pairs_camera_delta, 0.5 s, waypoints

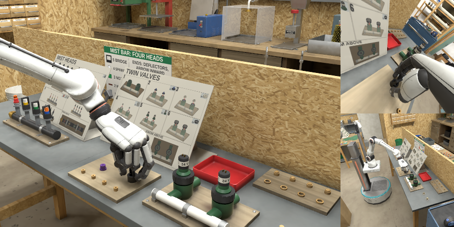R -117 174 1079, 0 94 35, 94 12 -33, 34, tips 21 39 176, 34 94 178, 9 94 178, -14 57 94, -30 55 85. Base. Camera 581, 0 -94 -35

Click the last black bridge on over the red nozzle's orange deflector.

position x=+0 y=+6 z=+2 rotation rx=+0.0 ry=+0.1 rz=-0.2 grip=-4 thumb thumb_x=+0 thumb_y=+3 thumb_z=+0 index index_x=+0 index_y=-3 index_z=+0 middle middle_x=+0 middle_y=-3 middle_z=+0 ring ring_x=+0 ring_y=+0 ring_z=-1 little little_x=+0 little_y=+0 little_z=+0 | base forward=+0 left=+0 turn_left=+0.0
